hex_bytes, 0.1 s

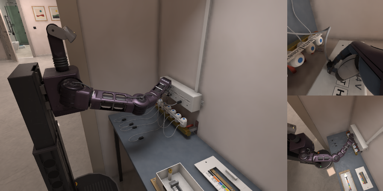R 173 513 1067, 59 74 32, -48 0 88, 1, tips 15 30 103, 13 50 104, 6 37 53, -9 37 47, -19 35 43. Base. Camera 746, -1 44 90, 100 2 0

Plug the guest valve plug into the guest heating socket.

800800800800800800FFF800800800800800800800800800800800800800800800800800800
